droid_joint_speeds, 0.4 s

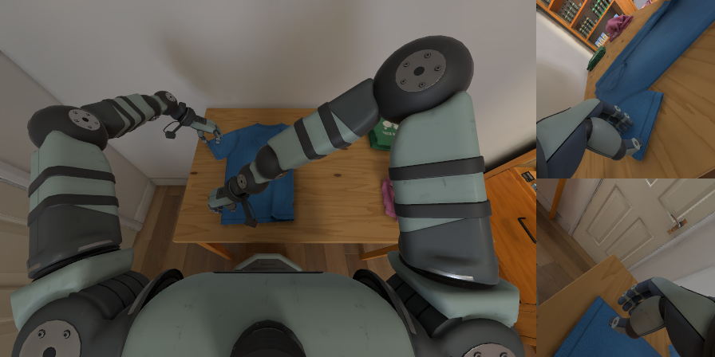R joints 125 -3 55 119 11 5 -57, 306 130 48, 0 0 -100, 4 100 0, 20, tips 12 23 104, 18 56 105, 3 55 105, -11 56 102. L joints 108 26 23 59 -13 -56 -89, 596 222 22, -1 0 -100, -13 99 0, 20, tips 13 -23 104, 18 -56 105, 3 -56 105, -10 -56 102. Torso joints 648. Base. Head 0 60. Camera 121 2 563, 49 0 -87, 0 -100 0

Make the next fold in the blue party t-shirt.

[-0.07, -0.09, -0.01, 0.10, -0.02, 0.21, 0.01, 0.75, 0.000, 0.000, 0.000, 0.000, 0.000, 0.000, 0.000, 0.000, 0.000, 0.000, 0.000, 0.000, -0.02, -0.01, 0.00, -0.01, -0.02, 0.00, -0.02, 0.75, 0.000, 0.000, 0.000, 0.000, 0.000, 0.000, 0.000, 0.000, 0.000, 0.000, 0.000, 0.000, 0.000, 0.000, 0.000, 0.000, 0.00, 0.00]
